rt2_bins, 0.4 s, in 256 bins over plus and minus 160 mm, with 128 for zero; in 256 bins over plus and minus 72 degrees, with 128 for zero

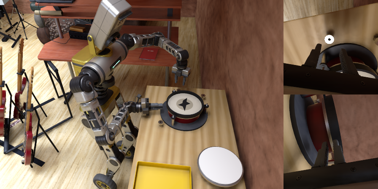R 342 92 67, 90 44 0, 0 0 100, 13. L 390 321 106, 0 0 -100, 99 -11 0, 44. Base. Camera 691 -867 1060, -34 67 -66, 91 42 -3

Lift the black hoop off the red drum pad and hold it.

0 128 128 128 128 128 128 225 155 113 161 128 128 62 173 128 128 128
